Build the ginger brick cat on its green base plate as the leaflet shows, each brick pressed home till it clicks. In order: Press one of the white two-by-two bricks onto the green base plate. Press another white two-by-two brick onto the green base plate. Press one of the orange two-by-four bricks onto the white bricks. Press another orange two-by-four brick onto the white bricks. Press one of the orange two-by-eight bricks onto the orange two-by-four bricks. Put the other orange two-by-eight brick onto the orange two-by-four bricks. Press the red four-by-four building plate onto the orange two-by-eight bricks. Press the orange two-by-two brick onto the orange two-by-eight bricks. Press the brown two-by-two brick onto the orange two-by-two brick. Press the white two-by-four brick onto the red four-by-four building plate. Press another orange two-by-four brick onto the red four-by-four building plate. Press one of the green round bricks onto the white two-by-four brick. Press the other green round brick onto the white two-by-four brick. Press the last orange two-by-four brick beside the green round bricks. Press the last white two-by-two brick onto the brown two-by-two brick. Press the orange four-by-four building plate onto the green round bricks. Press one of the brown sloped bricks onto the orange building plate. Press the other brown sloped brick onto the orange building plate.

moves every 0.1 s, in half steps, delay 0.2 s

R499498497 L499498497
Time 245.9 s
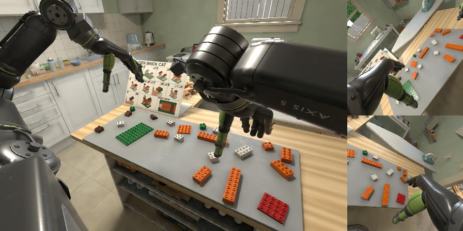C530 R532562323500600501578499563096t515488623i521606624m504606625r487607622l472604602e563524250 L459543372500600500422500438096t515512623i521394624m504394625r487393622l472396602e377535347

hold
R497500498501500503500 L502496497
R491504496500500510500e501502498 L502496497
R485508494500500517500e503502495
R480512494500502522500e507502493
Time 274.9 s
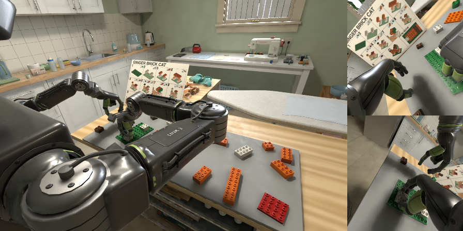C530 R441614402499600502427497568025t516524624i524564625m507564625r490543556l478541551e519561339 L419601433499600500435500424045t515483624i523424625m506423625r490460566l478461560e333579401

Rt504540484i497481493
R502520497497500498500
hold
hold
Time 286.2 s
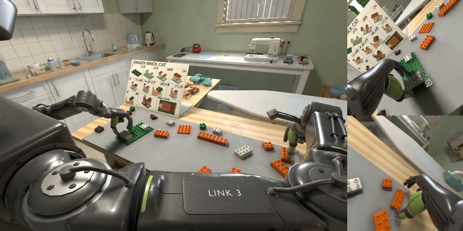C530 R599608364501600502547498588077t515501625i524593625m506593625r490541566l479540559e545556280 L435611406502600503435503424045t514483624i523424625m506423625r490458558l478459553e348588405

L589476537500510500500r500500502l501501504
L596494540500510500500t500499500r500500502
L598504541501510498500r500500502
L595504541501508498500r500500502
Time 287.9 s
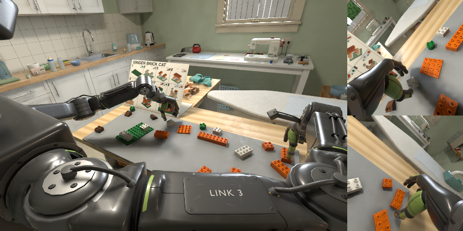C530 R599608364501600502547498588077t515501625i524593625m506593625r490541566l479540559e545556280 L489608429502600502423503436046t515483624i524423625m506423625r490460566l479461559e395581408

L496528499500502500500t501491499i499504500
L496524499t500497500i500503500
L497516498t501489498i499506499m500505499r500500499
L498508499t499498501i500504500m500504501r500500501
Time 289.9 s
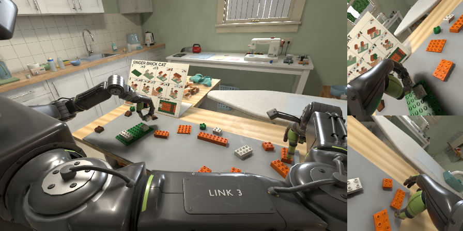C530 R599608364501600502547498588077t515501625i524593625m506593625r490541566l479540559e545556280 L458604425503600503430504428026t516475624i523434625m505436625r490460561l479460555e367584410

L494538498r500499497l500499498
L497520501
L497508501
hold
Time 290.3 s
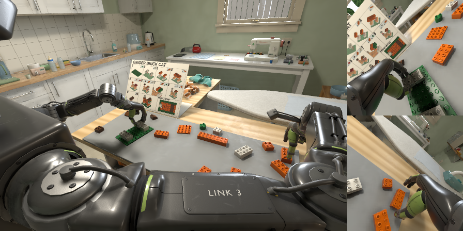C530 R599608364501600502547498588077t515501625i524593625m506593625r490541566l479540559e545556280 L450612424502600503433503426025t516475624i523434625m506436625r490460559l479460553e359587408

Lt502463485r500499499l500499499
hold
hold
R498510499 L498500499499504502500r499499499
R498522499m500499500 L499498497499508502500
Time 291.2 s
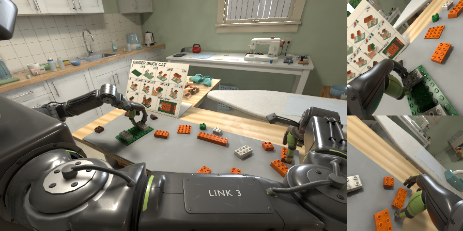C530 R599612364501600502547498588075t515502625i524592625m506592625r490541566l479540559e545558280 L451613425502600503429503430025t515475624i523434625m506436625r490458556l478458551e359587408

R497502501t500503500i500495500m500495500 L495502497
Rt500499500i501500500m500499500r500500501 L495502494
Rt501516498i500493500m500494499r500501499l500500499 L497500498
Rt502531494i499486499m500487497r500500497l500500497 L499502502
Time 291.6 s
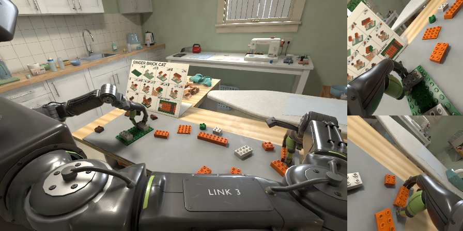C530 R599615364501600502547498588062t515509625i523586625m506586625r490540566l479539559e545558280 L451613424502600503426503432025t515475624i523434625m506435625r490458556l478458551e358587408

R497494498t503541490i498480498m500481496r500500497l501500497 L498502499
R498488499t503538490r500500497 L497502498
R499476502t503540489i498476497m499478495r500500497l501501498 L497508498
R497464501r500500497l501500498 L496514499
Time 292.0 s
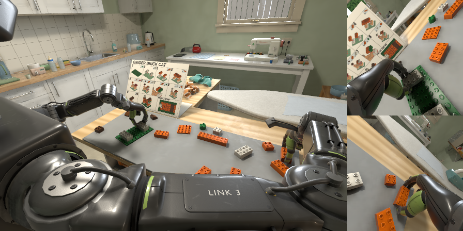C530 R599615364501600502547498588058t515513624i524585625m506585625r490540564l479539557e545558280 L451613424502600503426503432025t515475624i523434625m506436625r490458556l478458551e358588408

R496456499r500500497l500500498 L496518499498500503500
R498452499i499477497r500500497l500500498 L497518501t501463485r500499500
R499462502 L497518498500500500500
R499474502i499478497r500501497l500501498 L497518498503500495500
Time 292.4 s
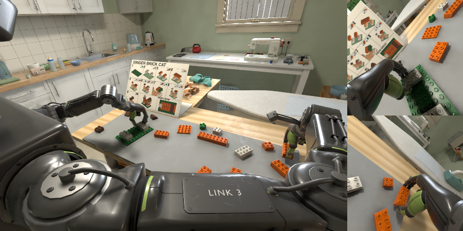C530 R599608364501600502547498588057t515512625i523584625m506584625r490540560l479540555e545556280 L451614424501600502426503432025t515475624i523434625m506436625r490458556l478458551e358588407

R497486501 L497518498501500498500
R497494501 L496518499498502503500t505462484m499519491
Rr499501499l500501499 L497518501497502505500
hold
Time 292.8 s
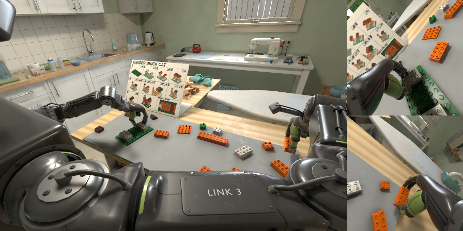C530 R599602364501600502547498588057t515512625i524584625m506584625r491540558l479540553e545554280 L451614424504600504427506432025t515475624i523434624m506436625r490457556l478458551e357589407

L497518498
Rr500502499l500500499
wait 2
R499498502
hold
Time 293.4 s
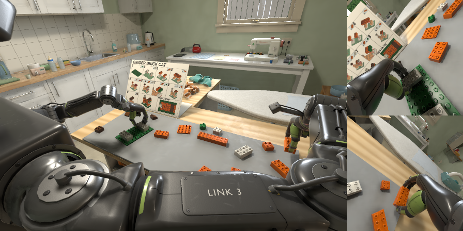C530 R599602364501600502547498588057t515512625i524584625m506584625r490543556l478541551e545554280 L451614424502600503426504433025t515475624i523434624m505436625r490457556l478458551e358588407

R499498502 Lt503463484
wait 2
R484498506498496499500 L496510499t501480495i499508498m501510497
R467498513498492499500 L496502499t500500501i500500501m500501500
R440496524500484500500 L496500499t500502500i500498500m500498500
R415496531500478500500 L497500498t500503500i500496500m499496500
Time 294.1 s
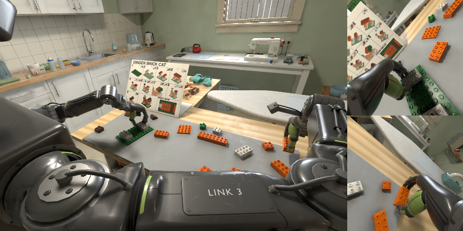C530 R597602365501600501545498589057t515512625i524584625m506584625r490543556l478541551e545554280 L451614424502600503426503433026t515476624i523434625m505435625r490457556l478458551e358588407

R401496534500476500500e500496493 L497496498t500508499i500489500m500488500r500501502l500501501
R400496536502474501500e500496500 L497488498i500488500m501488499r500500504l501502505
R401498538502474501500e500500510 L491470499t500504500i501494500m501493499r500501503l500501503
R398500539499474502500e500502517 L484458499501504498500i501500500m501498500r500502506l501501506
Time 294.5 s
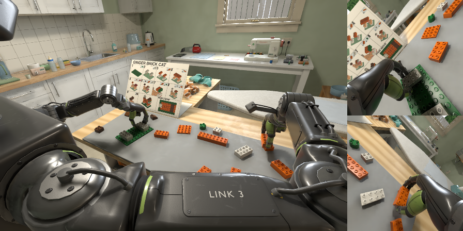C530 R579602372501600502530498595057t515512625i524584625m506584625r490543556l478541551e545554278 L451613424501600502426503433040t515482624i523426625m505428626r490458557l478459551e358588407

R398498539500474500500e501498523 L471462500500516500500r500502505l500501504
R402498537500474500500 L458476498497528501500i500501500r500500503
R399496537500472500500 L449484496498534499500r500500502l500500502
R399496537500474500500 L446492497500536500500r500500502l501500501
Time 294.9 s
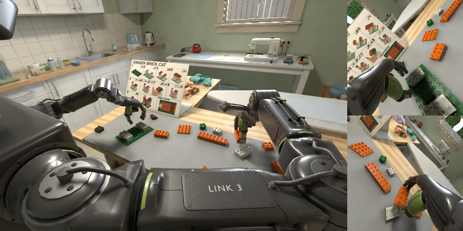C530 R557603381501600502511498599057t515512625i524584625m506584625r490543556l478541551e545553281 L447606424501600502421503439046t515484624i524423625m506423625r490460564l478460558e355584408

R401498538502474501500 L446494497500538500500
R401500538501474503500e496496548 L446496497498536499500
R402500537499474502500 L446498497498536499500
R401498538500474500500 L446498497500536500500
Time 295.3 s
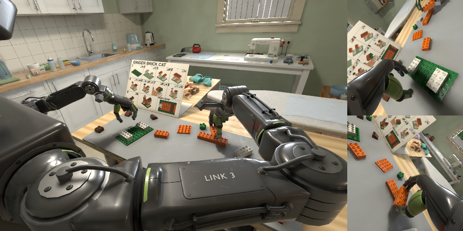C530 R538602389501600502493498600057t515512625i524584625m506584625r490543556l478541551e544554288 L437605424502600502408503460046t515484624i524423625m506423625r490460565l479461559e341580405

R402498537500474500500 L446498497500536500500
R402498537502474501500 L446498497499536502500
R402498537502474501500e480500564 L447498495499536502500
R402498537500474500500e475498568 L449498494500536500500
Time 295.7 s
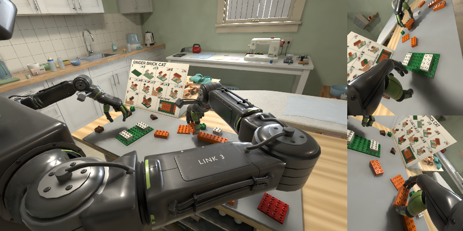C530 R513603398500600501470499595057t515512625i524584625m506584625r490543556l478541551e542554301 L423605423503600501401503490046t515484624i524423625m506423625r490460566l479461559e329575401

R405498536500474500500e470498572 L447498495500536500500
R403498535502474501500 L447498495499536502500e479484488
R403498535502474501500 L449498496499536502500
R405498536502474501500 L450500495500536500500
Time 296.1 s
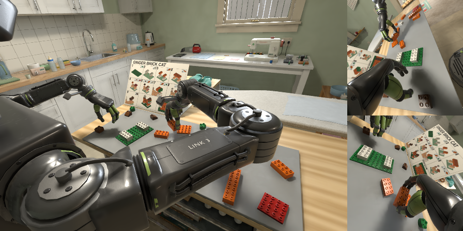C530 R492603407499600501452499588057t515512625i524584625m506584625r490543556l478541551e537554316 L412605422503600500402503518046t515484624i524423625m506423625r490460566l479461559e322572397

R403500535500474500500 L456504494500534500500
R406500535500476500500 L463506497500526500500
R411504534502476501500 L475510497500516500500
R422508529502480501500 L485512497
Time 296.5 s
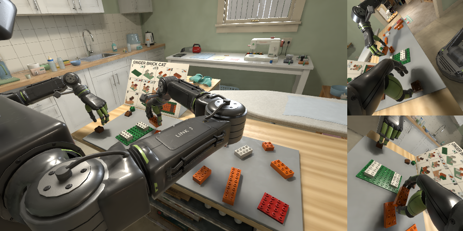C530 R470603416499600501435499576057t515512625i524584625m506584625r490543556l478541551e527555331 L401605422504600499409504542046t515484624i524423625m506423625r490460566l479461559e319569394

R446514519502488501500 L493508495
R473520508502494501500t502541489m500479496e478504519
R490516500e490504508 L502498497
R499506497 L502498497
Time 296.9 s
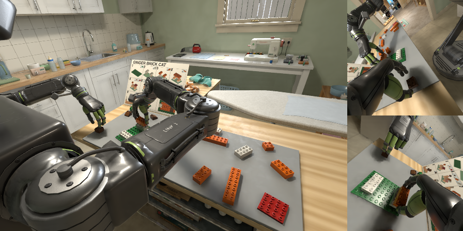C530 R455606422499600501426498567057t515512625i524584625m506584625r490543556l478541551e515559342 L398608422504600499411504546046t515484624i524423625m506423625r490460566l479461559e317569393

R502504497
R501506498
hold
hold
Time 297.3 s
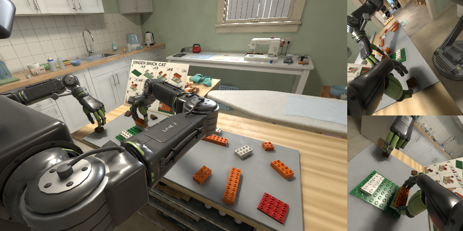C530 R454608422498600501426498567057t514512625i524584625m507584625r490543556l478541551e514559343 L398608422503600499411504546046t515484624i524423625m506423625r490460566l479461559e317568393

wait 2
L504498498
hold
Rt504541488
hold
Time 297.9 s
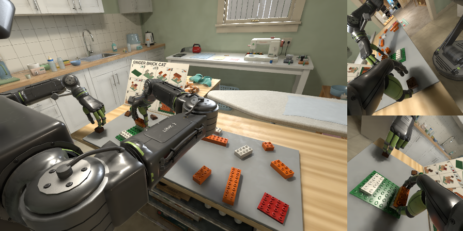C530 R454608422498600501426498567057t514512625i524584625m507584625r490543556l478541551e514559343 L398608422503600499411504546046t515484624i524423625m506423625r490460566l479461559e317568393

hold
R505502493500502500500
R506500492500504500500
hold
R504502498
R503502499
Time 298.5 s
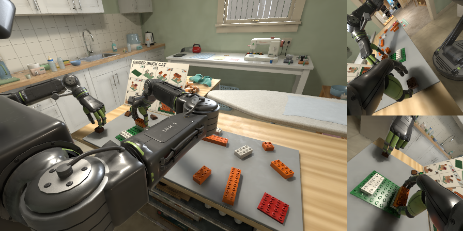C530 R454608422498600501427498568057t514512624i524584625m507584625r490543556l478541551e515559343 L399608422504600499411504546046t515484624i524423625m506423625r490460566l479461559e317569393

R500500500
R499500497t505541489i497478497m499479495
R499500494
R500500493
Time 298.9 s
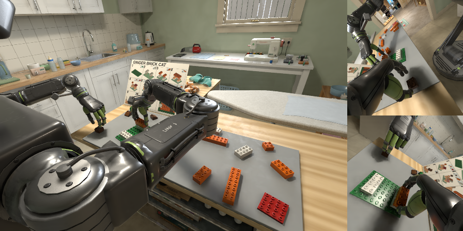C530 R454608422498600501427498568057t514512624i524584625m507584625r490543556l478541551e515559343 L399608422503600499411504546046t515484624i524423625m506423625r490460566l479461559e317568393

R503500492
R503502495
R501502498
R501508498
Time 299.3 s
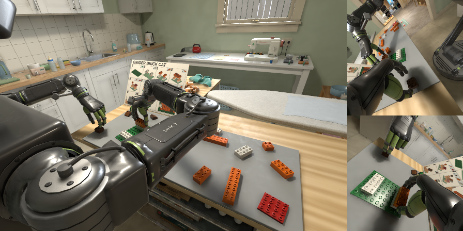C530 R454608421498600502427498568057t514512624i523584625m506584625r490543556l478541551e515559342 L399608422504600499411504546046t515484624i524423625m506423625r490460566l479461559e317568393

R501516498498502499500
R501518498496502495500
R501520498494500491500
R501522498493500493500
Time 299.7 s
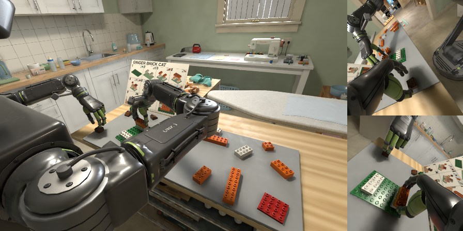C530 R454608422498600502427498568057t514512624i523584625m506584625r490543556l478541551e515559343 L399608421503600499411503546046t515484624i524423625m506423625r490460566l479461559e317568393

R502522497497502498500
R503522495505502506500
R505524493513500514500
R505522496509500511500
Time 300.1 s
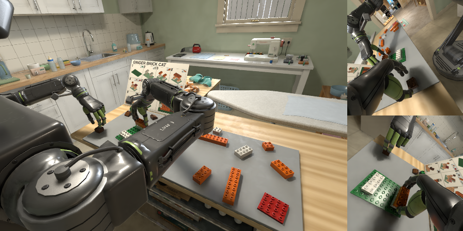C530 R454608422502600499427502568057t514512624i523584625m506584625r490543556l478541551e513558344 L399608421504600499411504546046t515484624i524423625m506423625r490460566l479461559e318569393

R506522499501500503500
R502520501492502494500
R502520501486502488500
R501520498493500493500
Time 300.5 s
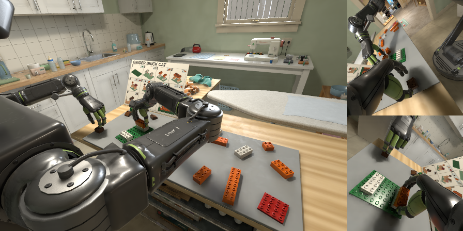C530 R454609422495600505427493568057t515511624i523584625m506584625r490543556l478541551e516561341 L399608421504600499411504546046t515484624i524423625m506423625r490460566l479461559e318569393

R502518497502500501500
hold
hold
hold
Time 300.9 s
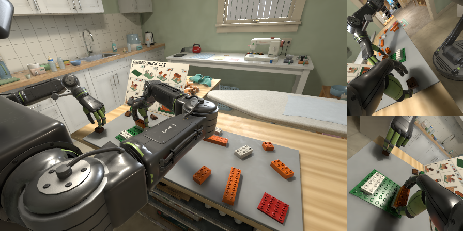C530 R454609422499600502427498568057t515511624i523583625m506583624r490543556l478541551e514560343 L399608422504600499411504546046t515484624i524423625m506423625r490460566l479461559e317569393

R502508497t502532493i499485498m500485497
R502502497t501511499i500495500m500495500
R502500497t500499500i500501500m500501500
R502498497t500497500i500503500m500503500
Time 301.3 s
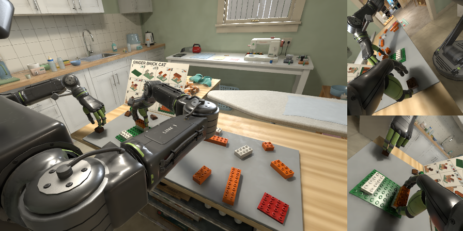C530 R454609422499600502427498568057t515511624i523583625m506583625r490543556l478541551e514560343 L399608422504600499411504546046t515484624i524423625m506423625r490460566l479461559e317569393

R502494497t500496500i500505500m500505500
R502488497t500487499i500513500m500512500r500498504l500499504
R502468494t500491500i500510500r500499504l500499503e503480499
R505450489500496500500t500495500i500505500m500506500r500498507l501498506e507468497
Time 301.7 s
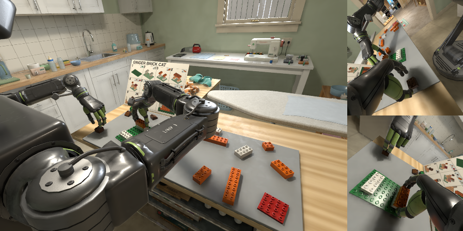C530 R455609422499600501427498568064t515507624i523586625m507587625r490543556l478541551e515560343 L399608422503600499411504546046t515484624i524423625m506423625r490460566l479461559e317569393

R520446475500482500500t500501500i500498500m500498500r500499504l500500503
R535454456500470500500i500497500r500500504l500500503
R547468445502464501500r500500502l500500502
R553490437500464500500r500500502
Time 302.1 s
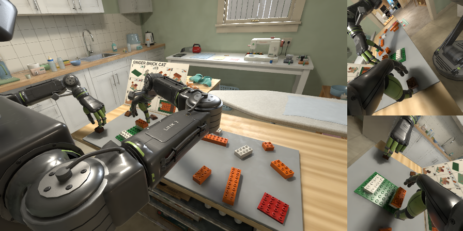C530 R456601419499600501423498564081t515499624i523595625m507596625r490541562l478540556e517555341 L399608422504600499411504546046t515484624i524423625m506423625r490460566l479461559e317569393

R554500433499462502500r500500502
R554502433499462502500r500500502l501500501e533514459
R553506434498462499500r500499501e529508462
R554506435498462499500e525510464
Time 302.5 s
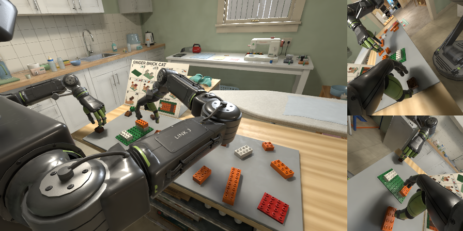C530 R467597406498600502409498541078t515500624i523593625m507593625r490541565l478540558e525558333 L399608422503600499411504546046t515484624i524423625m506423625r490460566l479461559e317569393

R553508434499464502500e524514461
R555506434500462500500l500499501e523506463
R554508433498462499500
R553508434498464499500
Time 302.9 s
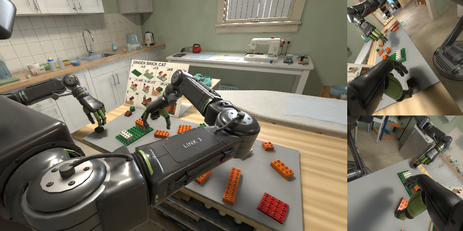C530 R478598394498600501401498517078t515500624i523593625m507593625r490540566l479540559e532560324 L399608422504600499411504546046t515484624i524423625m506423625r490460566l479461559e317568393

R553506434500464500500
R554508435499462502500
R554508435497462501500
R554508433498462499500e515496464
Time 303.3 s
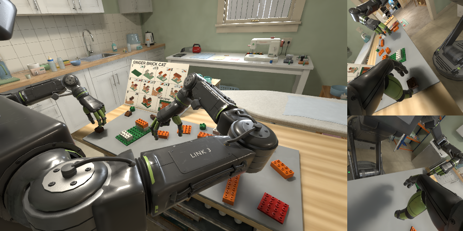C530 R491600378498600501401498485078t515500624i523593625m507593625r490540566l479539560e537562315 L399608422504600499411504546046t515484624i524423625m506423625r490460566l479461559e317569393

R554508433498462499500
R555508434500464500500
R553508434500464500500
R552510436498464499500e512486462
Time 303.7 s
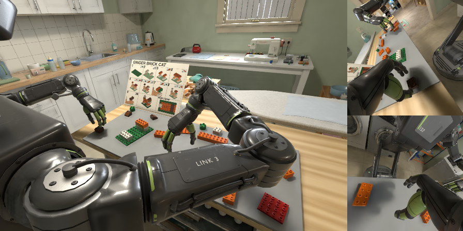C530 R503602364498600500409498458078t515500624i523593625m507593625r490540566l479539560e540562307 L399608422504600499411504546046t515484624i524423625m506423625r490460566l479461559e317569393

R546512444498466499500e510476468
R540514452498472499500e509472470
R525516467498484499500e505482482
R512514482500494500500e502498489
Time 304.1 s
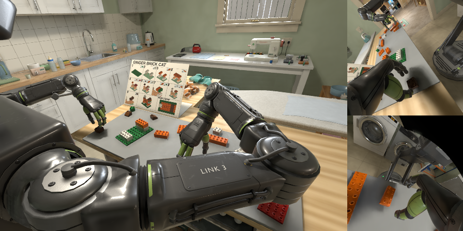C530 R514604350498600499424498435078t515500624i523593625m507593625r490540566l479539560e543559298 L399608422503600499411504546046t515484624i524423625m506423625r490460566l479461559e317569393

R506510492
hold
hold
hold
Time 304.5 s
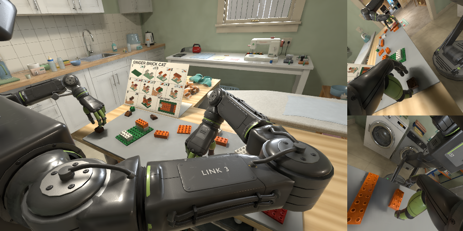C530 R518607346498600499429498429078t515500624i523593625m507593625r490540566l479539560e543557295 L399608422503600499411504546046t515484624i524423625m506423625r490460566l479461559e317569393

hold
hold
hold
R501500496
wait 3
R501512498
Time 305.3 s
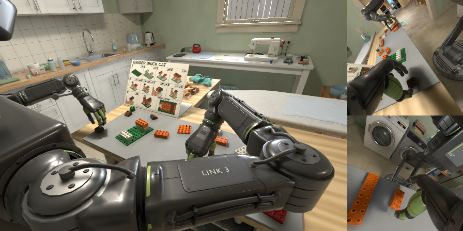C530 R518608346498600499429498429078t515500624i523593625m507593625r490540566l479539560e543558294 L399608422503600499411504546046t515484624i524423625m506423625r490460566l479461559e317569393

R503524499t500502500
R501528498500498500500t500510501i500496500m500496500l500501499
R499524497t500503500i500497500m500497500l500501500
R499516497t500511500i500495500m500494500r500500499l500500499
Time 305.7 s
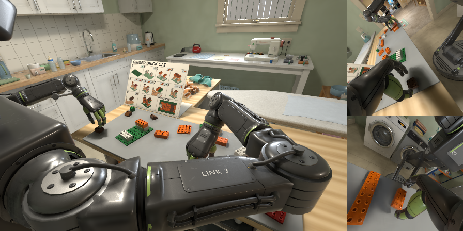C530 R518611346498600499429498429077t515501624i523593625m507593625r490540566l479539560e543559294 L399608422503600499411503546046t515484624i524423625m506423625r490460566l479461559e317569393

R501508498t500503500i500496500m500495500r500500501l501500500
R499504497t500504500i500495500m500495500
R499502497t500504500i500495500m500495500r500500501
Rt500499500i500495500m500501500
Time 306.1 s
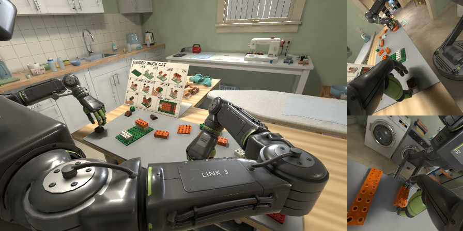C530 R518615346498600499430498429063t515510624i523587625m507587625r490540566l479539559e543561295 L399608422503600499411504546046t515484624i524423625m506423625r490460566l479461559e317569393

Rt500509500m500496500r500500499
R500496500t502524496i499489499m500488498r500500497l500500498
R497490501t503539491i499482498m499481496
R488478506500504500500t503540490i499480498m499481496r500500497l500500497
R474470516500508500500t503540489i499477497m499478495r500500497
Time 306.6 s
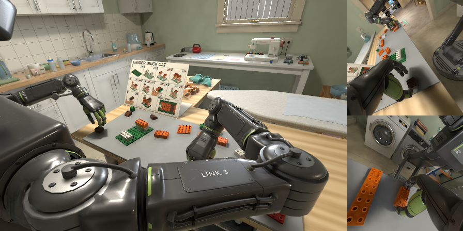C530 R518615346498600499430498429058t515512624i523585625m507585625r490540565l479539558e543561295 L399608422503600499411503546046t515484624i524423625m506423625r490460566l479461559e317569393

R455472530500520500500r500500497l501501498
R440482541500532500500r500500497l501501498
R434488547500538500500t503541488r500500497l500501498e493496527
R434490547500538500500
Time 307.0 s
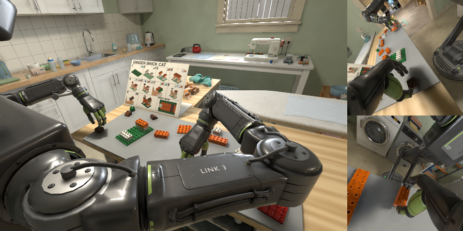C530 R511610351498600499422498437057t515512625i524584625m506584625r490540561l479540555e543560298 L399608422503600499411503546046t515484624i524423625m506423625r490460566l479461559e317569393

R435492545500538500500r500501497l500500498
R432494546500540500500
R432492546502540501500l500501498
R435492545502538501500e490498529
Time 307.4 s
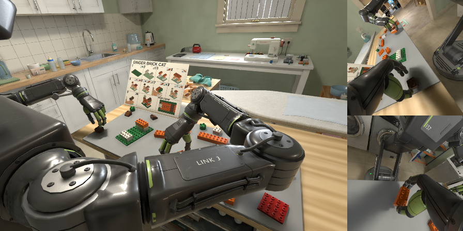C530 R496608362498600498407498463057t515512625i524585625m506585625r490540558l479541553e541560305 L399608422503600499411504546046t515484624i524423625m506423625r490460566l479461559e317569393

R435494545502538501500i498478497r499501499e490492529
R434494547503538499500
R434492547503538499500
R432492546500538500500r500502499l500500499
